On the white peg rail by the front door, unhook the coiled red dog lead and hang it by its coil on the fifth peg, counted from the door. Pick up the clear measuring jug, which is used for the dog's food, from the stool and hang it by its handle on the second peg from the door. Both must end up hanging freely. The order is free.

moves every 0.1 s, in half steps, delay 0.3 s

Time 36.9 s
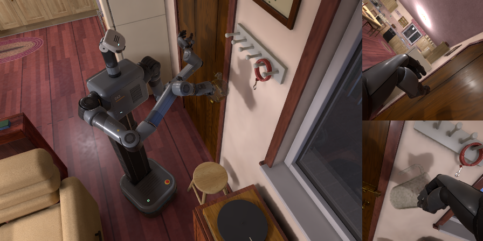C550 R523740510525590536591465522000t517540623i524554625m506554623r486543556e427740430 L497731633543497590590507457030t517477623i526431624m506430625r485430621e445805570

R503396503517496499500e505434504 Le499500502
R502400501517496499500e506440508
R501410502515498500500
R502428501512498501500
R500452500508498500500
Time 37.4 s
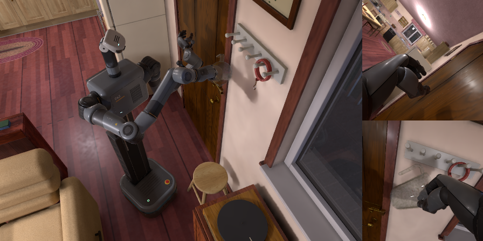C550 R524712511523583551591463520000t518540623i524555625m506554623r486543556e429725431 L497731633543497590590507457030t517477623i526431624m506430625r485430621e446805571

R500472500
R500484500502500499500
hold
hold
hold
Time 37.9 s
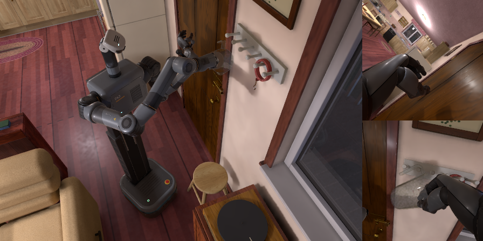C550 R524699512522580556590462519000t518540623i524555625m506554623r486543556e430720434 L497731633543497590590507457030t517477623i526431624m506430625r485430621e446805571

hold
R508500500501496498500
R516502503501492496500i499486494e504492507
R526502505502486492500e504484509
R532504505500484492500
R535502508500490494500
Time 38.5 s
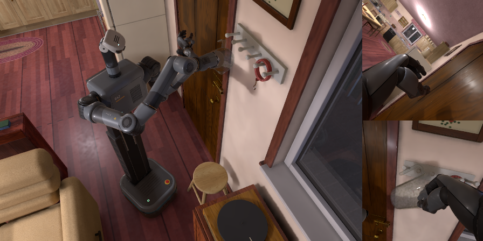C550 R526700512521579557589461522000t518540623i524555625m506554623r486543556e431720435 L497731633543497590590507457030t517477623i526431624m506430625r485430621e446805571

R536504513501496496500
R535502514
R535504514
R536502513
R536502513
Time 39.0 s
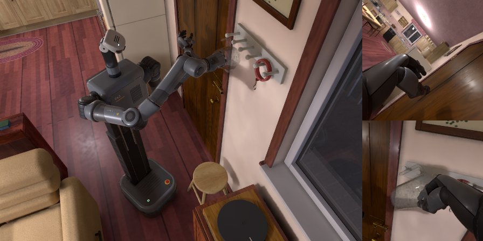C550 R536701515519578559586457529000t518540623i524555625m506554623r486543556e435717443 L497731633543497590590507457030t517477623i526431624m506430625r485430621e445805571

R536502513e510472545
R533506514e508468544
R524510511t503523490m500492496e505480533
R512514508e506492516
R505514504e502498501
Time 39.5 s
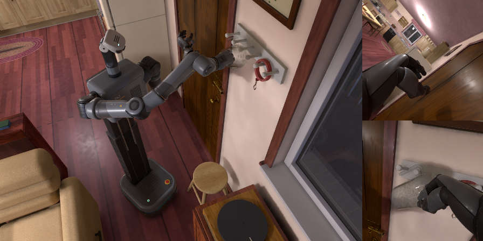C550 R546702518519578559586457529000t518540623i524555625m506554623r486543556e438711455 L497731633543497590590507457030t517477623i526431624m506430625r485430621e445805571

R499516502e504502495
R498510499e504502495
hold
hold
hold
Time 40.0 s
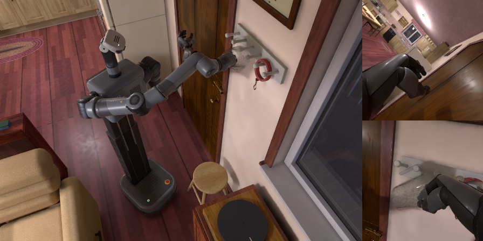C550 R547706520520578559586457529000t518540623i524555625m506554623r486543556e438711457 L497731633543497590590507457030t517477623i526431624m506430625r485430621e446805571

R500500500499500502500t502518493i499489496m500493497
Rt500506498i500496499m500498499
R498500499t500499500i500501500m500501500
Rt500499500i500501500m500501500
Rt500498500i500502500m500502500
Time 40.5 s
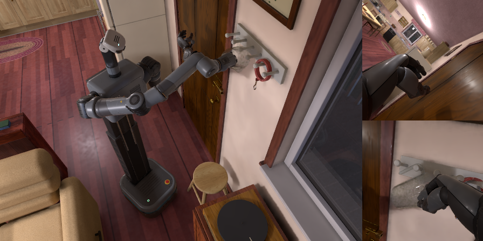C550 R548706520519579559586458529000t517539623i524555625m506555624r486543556e438710457 L497731633543497590590507457030t517477623i526431624m506430625r485430621e446805571

Rt500498500i500502500m500502500
Rt500494500i501507500m500506500r500499502
Rt500489500i501511499m500512500r500499505
Rt500488500i501511500m500511501r500499505
Rr500499505
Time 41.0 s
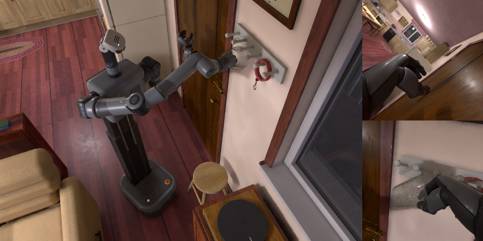C550 R547706520519579559586458529007t517535623i525559625m506558624r486543556e438710457 L497731633543497590590507457030t517477623i526431624m506430625r485430621e446805571

Rr500499505
Rm500501500r500499505
Rm500501500
hold
hold
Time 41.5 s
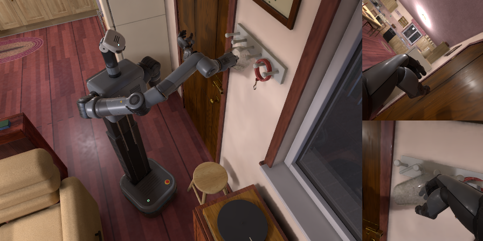C550 R547706520519579559586458529029t517524623i526570625m506569625r487541565e438710457 L497731633543497590590507457030t517477623i526431624m506430625r485430621e446805571

hold
R496488491
R493476481e493478490
R490462470501500498500e490472485
R485456464e489478480
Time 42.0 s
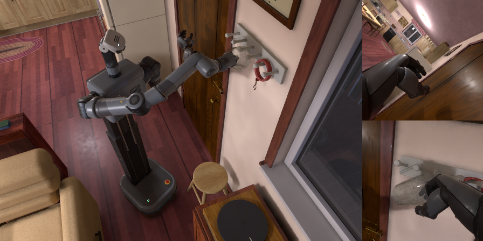C550 R547706519519579559586458529030t517523623i526570625m506570625r487541566e438710457 L497731633543497590590507457030t517477623i526431624m506430625r485430621e446805571

R467466461e483492449
R449484460e474504417
R436502461e465518405
R431510463e463526412
R443512473e469522435
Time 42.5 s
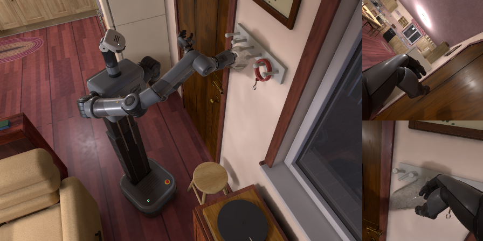C550 R540697511520578559586457529030t517523623i526570625m506570625r487541566e433706445 L497731634543497590590507457030t517477623i526431624m506430625r485430621e445805571

R461508484e478512460
R482502497
hold
R501500502
hold
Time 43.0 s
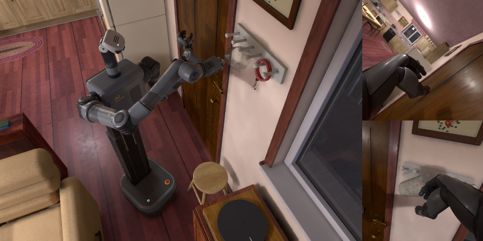C550 R528699504520578559585456528030t517523623i526570625m506570625r487541566e426711430 L496731633543497590590507457030t517477623i526431624m506430625r485430621e446805571

R499500498
hold
hold
hold
hold
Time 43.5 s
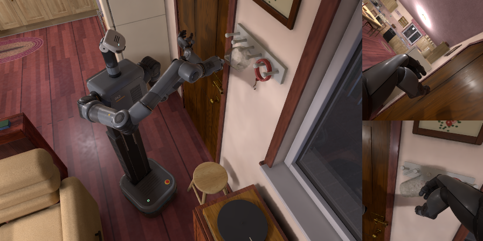C550 R528699504520578559586457529030t517523623i526570625m506570625r487541566e426711430 L497731633543497590590507457030t517477623i526431624m506430625r485430621e446805571

hold
hold
hold
hold
hold
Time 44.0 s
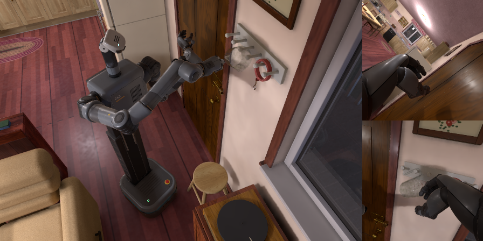C550 R528699505520578559586457529030t517523623i526570625m506570625r487541566e426711430 L497731633543497590590507457030t517477623i526431624m506430625r485430621e446805571

hold
hold
hold
hold
hold
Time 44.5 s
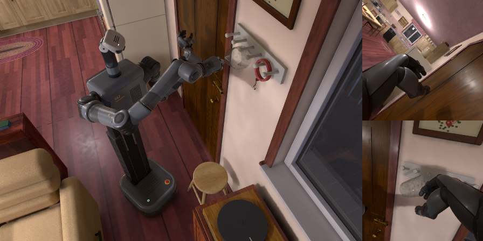C550 R528699504520578559586457529030t517523623i526570625m506570625r487541566e426711430 L497731633543497590590507457030t517477623i526431624m506430625r485430621e446805571

done
